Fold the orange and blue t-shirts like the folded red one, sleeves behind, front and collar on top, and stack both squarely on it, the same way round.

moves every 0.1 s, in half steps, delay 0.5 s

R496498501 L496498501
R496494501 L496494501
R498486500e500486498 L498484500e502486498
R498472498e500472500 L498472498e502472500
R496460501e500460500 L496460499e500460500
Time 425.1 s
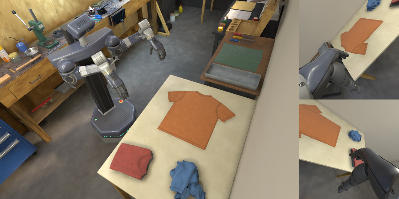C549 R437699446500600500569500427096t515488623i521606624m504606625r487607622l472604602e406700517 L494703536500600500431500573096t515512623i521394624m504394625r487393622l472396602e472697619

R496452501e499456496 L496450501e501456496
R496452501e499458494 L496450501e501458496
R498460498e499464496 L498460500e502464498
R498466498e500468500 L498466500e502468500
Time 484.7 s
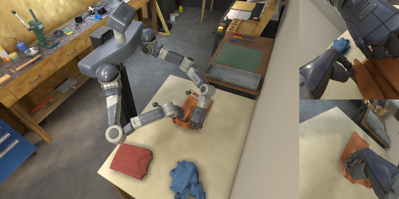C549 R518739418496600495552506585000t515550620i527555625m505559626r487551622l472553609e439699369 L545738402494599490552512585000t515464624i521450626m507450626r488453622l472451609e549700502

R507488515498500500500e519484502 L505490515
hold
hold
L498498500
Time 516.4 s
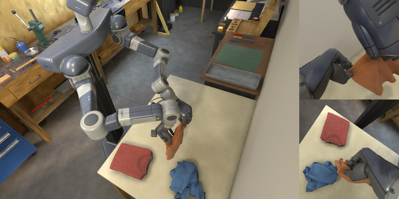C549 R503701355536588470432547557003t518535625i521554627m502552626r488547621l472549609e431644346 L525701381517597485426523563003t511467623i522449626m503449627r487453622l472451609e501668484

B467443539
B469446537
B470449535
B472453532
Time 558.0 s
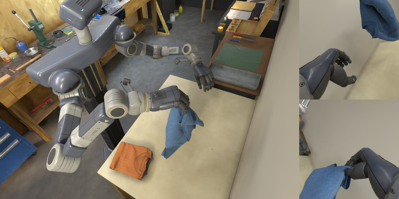C549 R517625351556582513579442520000t515540625i522554626m503551627r488547621l472549609e410645316 L558684426516587453472550582042t515482624i521425625m504424625r487424622l473422609e496685523

B491551500
L502502508498500500500 B490556500
B490557500
L495498497 B491556500
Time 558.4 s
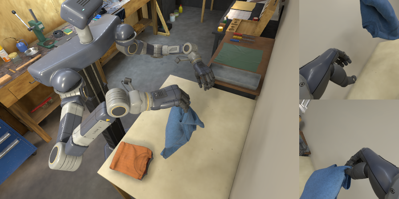C549 R519625354556581514579442519000t515540625i522554626m503551627r488547621l472549609e412645320 L559684430516587454472549583042t515482624i521425625m504424625r487424622l473422609e497685527

B491552500
B492545499
B494535499
B496524500
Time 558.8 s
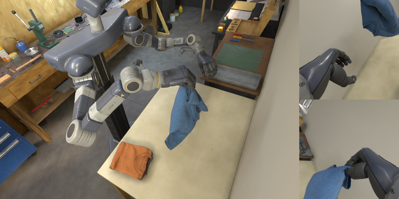C549 R528625379556582513579442520000t515540625i522554626m503551627r488547621l472549609e420645340 L569684454516587452472550582042t515482624i521425625m504424625r487424622l473422609e505685548

B498512501
R494500489502500500500
hold
hold
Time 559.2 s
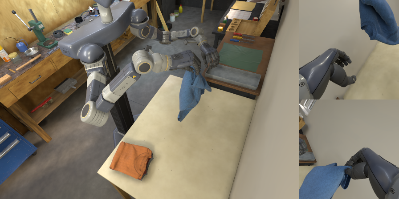C549 R536624400556582513579443520000t515540625i522554626m503551627r488547621l472549609e428645362 L577685475516586452472550582042t515482624i521425625m504424625r487424622l473422609e514685569

hold
hold
hold
hold
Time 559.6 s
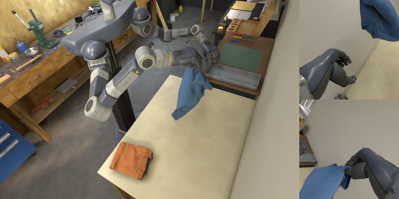C549 R538625403556582514579442519000t515540625i522554626m503551627r488547621l472549609e431646369 L578684479516587453472550582042t515482624i521425625m504424625r487424622l473422609e517685576

hold
hold
hold
hold
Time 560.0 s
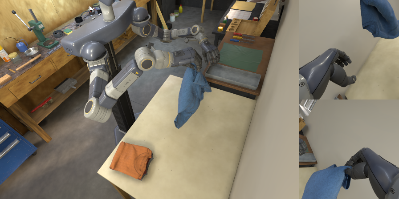C549 R538625403556582514579442519000t515540625i522554626m503551627r488547621l472549609e431645368 L578684479516587453472550582042t515482624i521425625m504424625r487424622l473422609e516685575

hold
hold
hold
hold
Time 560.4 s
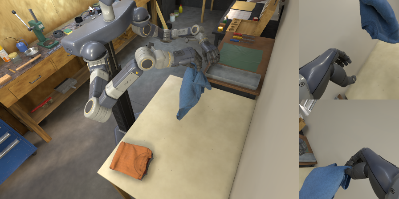C549 R538625403556582514579442519000t515540625i522554626m503551627r488547621l472549609e431645369 L578684478516587453472550582042t515482624i521425625m504424625r487424622l473422609e516685576

hold
hold
hold
hold
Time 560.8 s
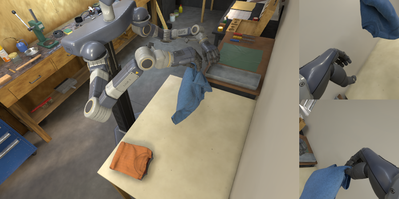C549 R538625403556582514579442519000t515540625i522554626m503551627r488547621l472549609e431645369 L578684479516587453472550582042t515482624i521425625m504424625r487424622l473422609e516685576

hold
hold
hold
hold
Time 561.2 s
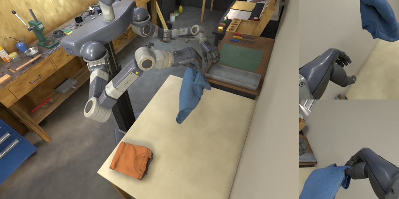C549 R538625403556582514579442519000t515540625i522554626m503551627r488547621l472549609e431645369 L578684478516587453472550582042t515482624i521425625m504424625r487424622l473422609e516685576

hold
hold
hold
hold
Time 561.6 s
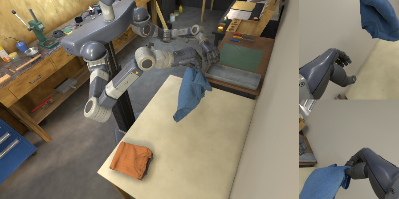C549 R538625403556582514579442519000t515540625i522554626m503551627r488547621l472549609e431645369 L578684478516587453472550582042t515482624i521425625m504424625r487424622l473422609e516685576

hold
hold
hold
hold
